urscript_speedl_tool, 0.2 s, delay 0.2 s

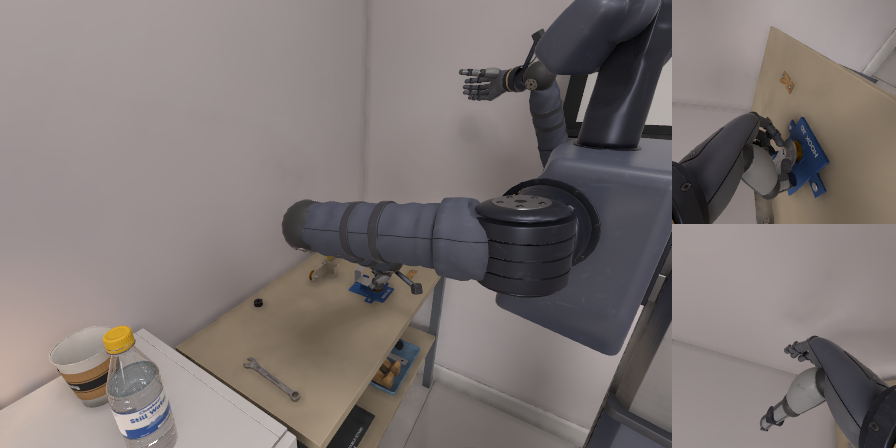R 395 -8 1093, -86 -6 50, 47 26 84, 96, tips 15 -12 123, 21 106 124, 4 106 125, -13 107 122, -28 104 102. L 113 575 866, -44 84 32, -56 3 -83, 11, tips 17 -29 107, 18 -64 108, 6 -44 71, -10 -41 62, -22 -39 57. Base. Camera 603, -1 39 92, 100 1 0

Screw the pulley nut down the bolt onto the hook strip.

speedl(in_tool([0.000, 0.000, 0.000, 0.00, 0.00, 0.00]), a=5) # right
rq_move(0) # right
set_thumb([0.000, 0.000, 0.000]) # right
set_index([0.000, 0.000, 0.000]) # right
set_middle([0.000, 0.000, 0.000]) # right
set_ring([0.000, 0.000, 0.000]) # right
set_little([0.000, 0.000, 0.000]) # right
speedl(in_tool([-0.002, 0.019, 0.002, -0.94, -0.07, -1.46]), a=5) # left
rq_move(229) # left
set_thumb([0.000, 0.000, 0.000]) # left
set_index([0.000, 0.000, 0.000]) # left
set_middle([0.000, 0.002, 0.005]) # left
set_ring([0.000, 0.000, 0.005]) # left
set_little([0.000, 0.000, 0.000]) # left
set_base([0.000, 0.000, 0.00])
